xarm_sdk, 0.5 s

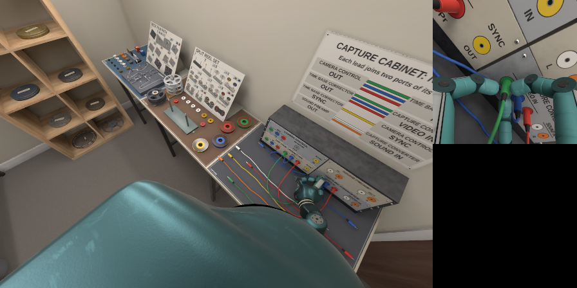R 592 -124 916, 98 -7 -17, 2 -87 49, 17, tips 0 -18 135, 14 8 135, -14 8 134. Base. Camera 81 48 1614, 40 37 -84, 68 -73 0
arm.set_servo_cartesian([592.2, -123.8, 915.9, 109.3, -58.9, 69.2])
arm.set_gripper_position(98)
arm.move_thumb(0.0, -18.2, 135.5)
arm.move_index(14.4, 8.3, 135.1)
arm.move_middle(-13.7, 7.9, 134.4)
base.move(0.0, 0.0, 0.0)

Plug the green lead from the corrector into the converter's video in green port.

arm.set_servo_cartesian([561.6, -120.7, 919.3, 117.4, -57.1, 62.4])
arm.set_gripper_position(172)
arm.move_thumb(0.0, -21.7, 136.4)
arm.move_index(18.3, 11.0, 136.2)
arm.move_middle(-22.9, 13.8, 137.5)
base.move(-0.3, 0.0, 0.0)
